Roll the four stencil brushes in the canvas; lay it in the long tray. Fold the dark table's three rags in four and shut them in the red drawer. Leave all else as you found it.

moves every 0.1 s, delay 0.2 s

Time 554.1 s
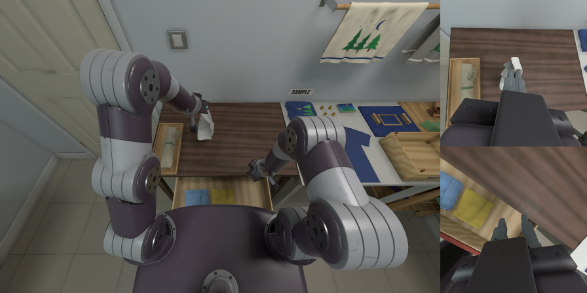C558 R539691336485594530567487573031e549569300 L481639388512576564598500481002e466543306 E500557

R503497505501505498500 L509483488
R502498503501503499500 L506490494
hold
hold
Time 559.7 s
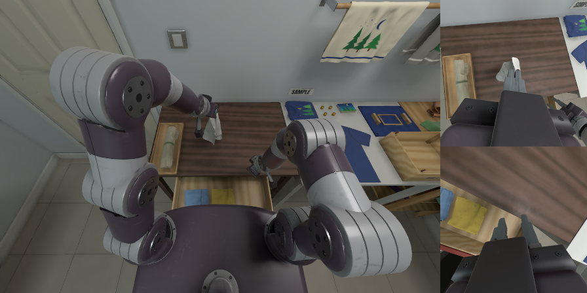C558 R542689341493594533576483563031e549569298 L494632374519578559595501469002e468537294 E500557

L528517470494509502500
L525520475495507502500
L521521481495506501500
L516524489496504501500
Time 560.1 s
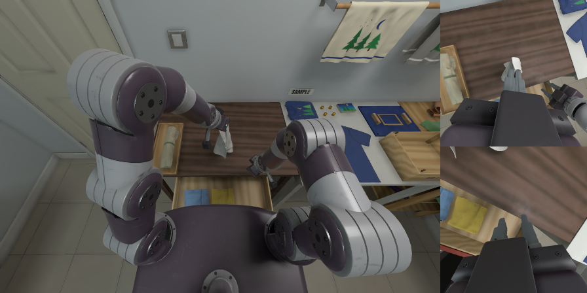C558 R542689341493594533576483563031e548569298 L505640363523584550591501458002e472537294 E500557

L510526497497502501500
L505527506498500501500
L502527513498499501500
L500527517498498501500
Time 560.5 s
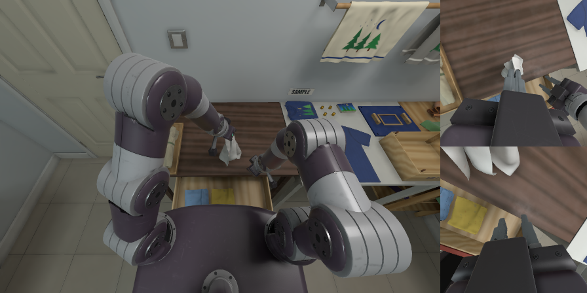C558 R542689341493594533576483563031e548569298 L510650360523587544589500454002e478542299 E500557

L499526519499498501500
L499525522500498500500
L499525523500497500500
L498525523
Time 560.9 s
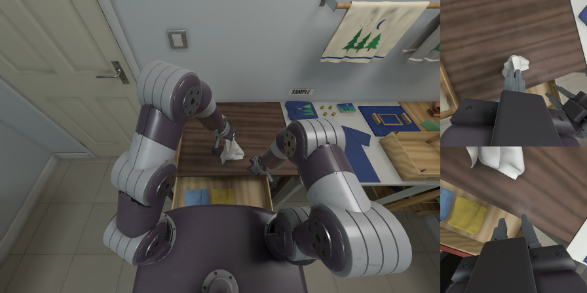C558 R542689341493594533576483563031e548569298 L511662368521588542590500456002e482550309 E500557

L498524524501498500500
L498523525502497499500
L498523525502497499500
L498524525502497499500
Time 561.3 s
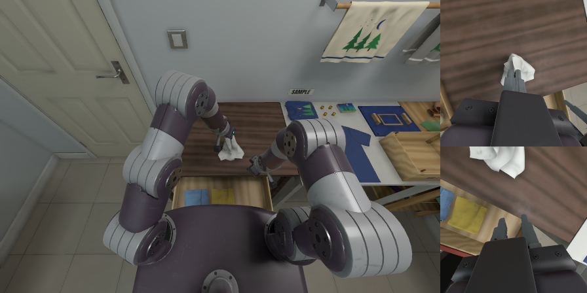C558 R542689340493594533576483563031e548569297 L510673378519588543591500459002e484561319 E500557

L499523525502498499500
L499523525502498499500
L498523526502498499500
L498523526503498499500
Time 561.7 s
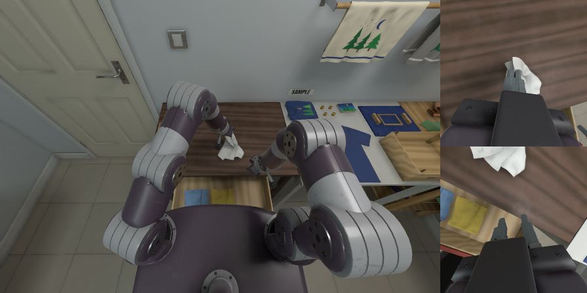C558 R542689340493594533576483563031e548569297 L510684388519587545593499462002e485573326 E500557

L498522526503498499500
L498521526503498499500
L498521526503498499500
L498520525503498499500
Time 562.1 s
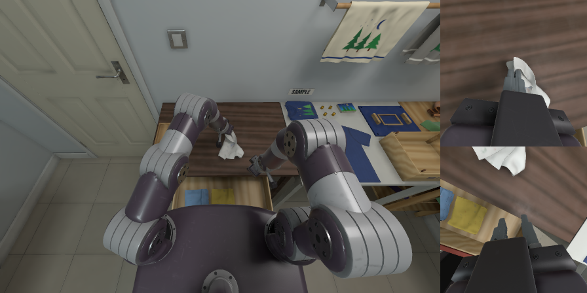C558 R542689340493594533576483563031e548569297 L510693398518586547593500464002e485586332 E500557

L498519523502498499500
L499514519
L499509513
L498504507
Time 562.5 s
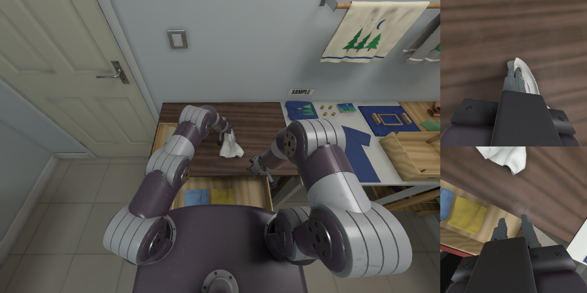C558 R542689340493594533576483563031e548569297 L509703409517585550595500468002e484601335 E500557

hold
L499498500501499500500
hold
hold
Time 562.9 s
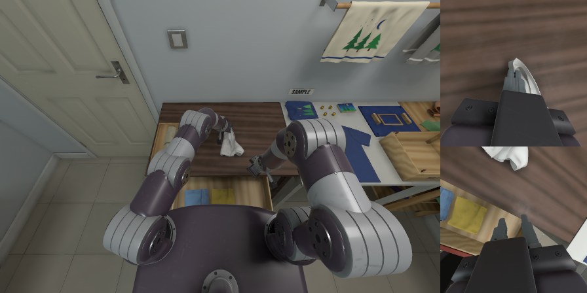C558 R542689340493594533576483563031e549569297 L509705412518585550595500468002e483606336 E500557

hold
hold
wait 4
L499493495
L498486489500501500500
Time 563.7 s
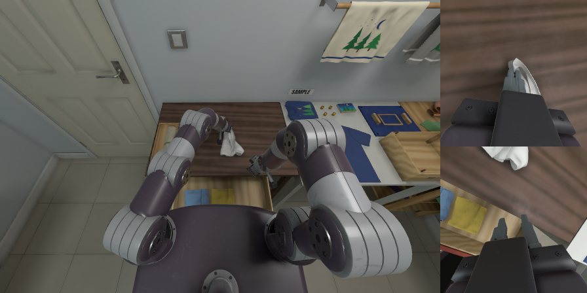C558 R542689340493594533576483563031e548569297 L509705412517584551595500468002e483606336 E500557

L498477482499501500500
L498471477498501501500
L498470477498501501500
L498473479498501501500
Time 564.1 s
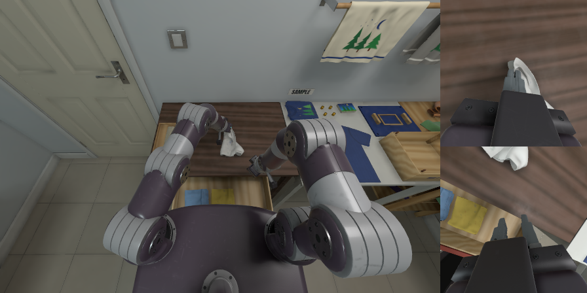C558 R542689340493594533576483563031e548569297 L509698407518584551595500467002e484598335 E500557

L498475480498501501500
L498470477498502501500
L498466472
L497463470498502501500
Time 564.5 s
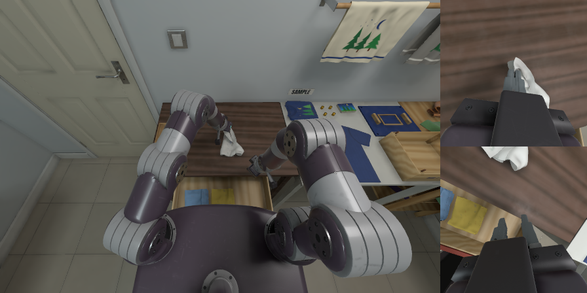C558 R542689340493594533576483563031e548569297 L508687398518586549594500466002e483583332 E500557

L497462470
L497462470498502501500
L498462470498502501500
L498462470498502501500
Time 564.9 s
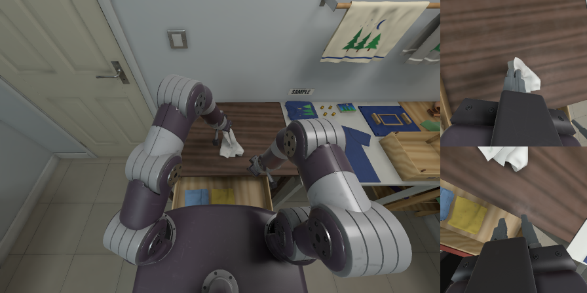C558 R542689340493594533576483563031e548569298 L507672387518586547593500464002e482566324 E500557

L498462469498502501500
L498462469498503501500
L497463469498503501500
L498465469497502501500
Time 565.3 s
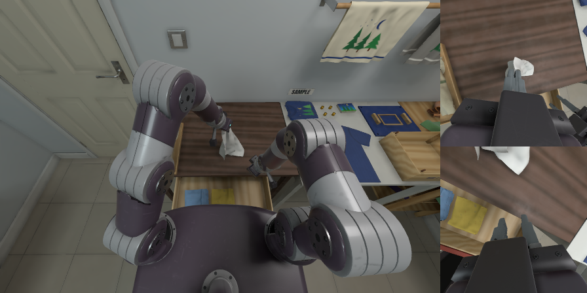C558 R542689340493594533576483563031e548569298 L506656375519587545592500461002e479551312 E500557

L498468468497503501500
L498475467496504502500
L499482465495504503500
L499488464494504503500
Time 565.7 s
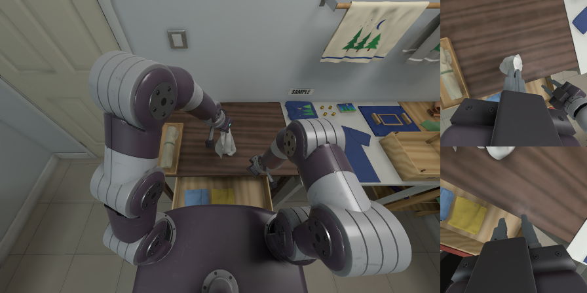C558 R542689341493594533576483563031e548569298 L505642362520589542590500457002e475540298 E500557

L499491463493505504500
L499493463493505504500
L498494466493505503500
L499495473495504502500
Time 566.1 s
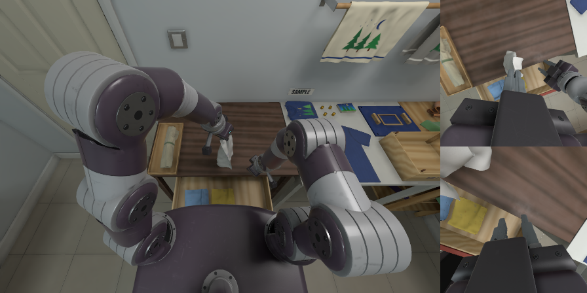C558 R542689341493594533576483563031e548569298 L505638350518592534588500453002e472535287 E500557

L499496480496503502500
L500498489
L500499495
hold
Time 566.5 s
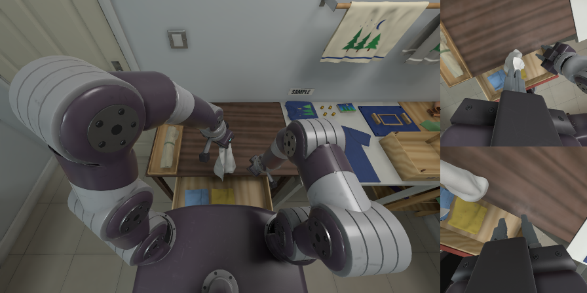C558 R542689341493594533576483563031e549569298 L505636338516595526585500448002e470532281 E500557

hold
hold
hold
hold
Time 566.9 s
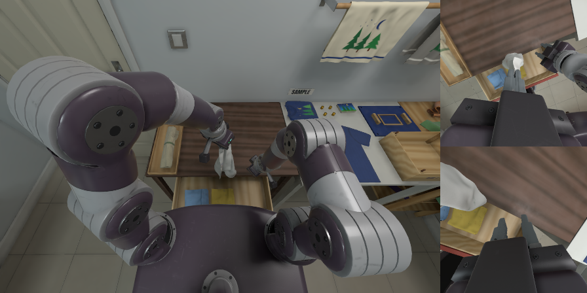C558 R542689341493594533576483563031e548569298 L505636338516595526585500448002e470532280 E500557

L500500499
hold
hold
hold
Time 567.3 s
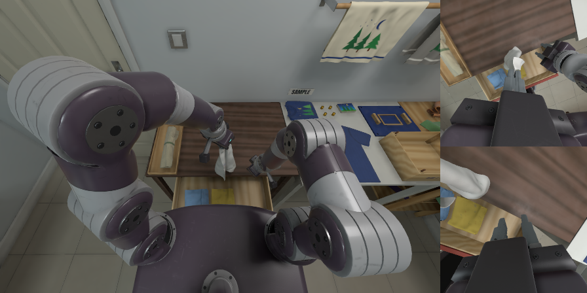C558 R542689341493594533576483563031e549569298 L505636338516595526585500448002e470532280 E500557

hold
hold
hold
hold
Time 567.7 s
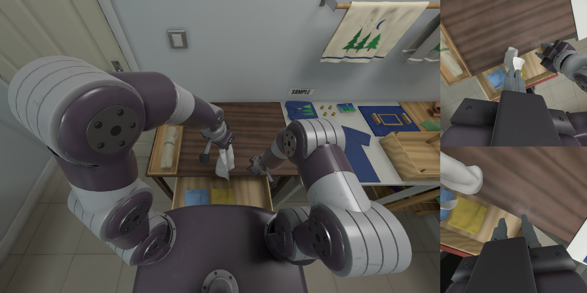C558 R542689341493594533576483563031e549569298 L505636338516595526585500448002e470532280 E500557

hold
hold
hold
hold
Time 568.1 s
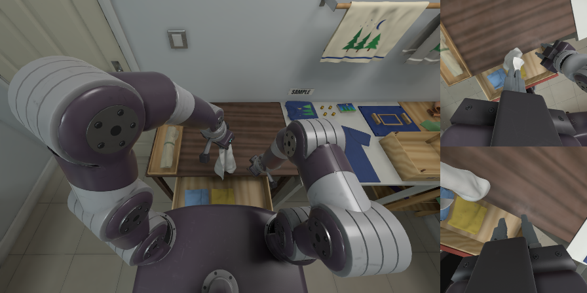C558 R542689341493594533576483563031e548569298 L505636338516595526585500448002e470532280 E500557

hold
hold
hold
hold
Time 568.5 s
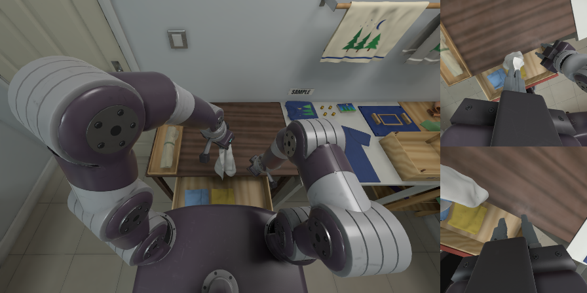C558 R542689341493594533576483563031e549569298 L505636338516595526585500448002e470532280 E500557

hold
hold
hold
hold
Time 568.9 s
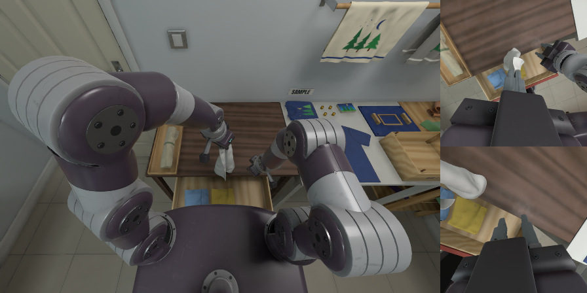C558 R542689341493594533576483563031e549569298 L505636338516595526585500448002e470532280 E500557

hold
hold
hold
hold
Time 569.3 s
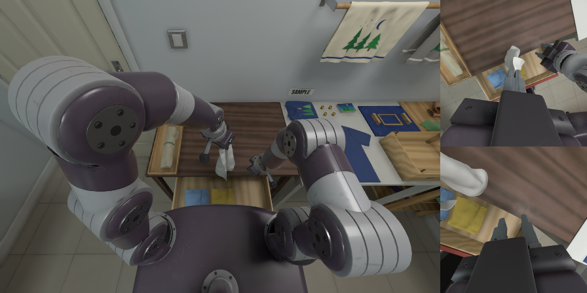C558 R542689341493594533576483563031e549569298 L505636338516595526585500448002e470532280 E500557

hold
hold
hold
hold
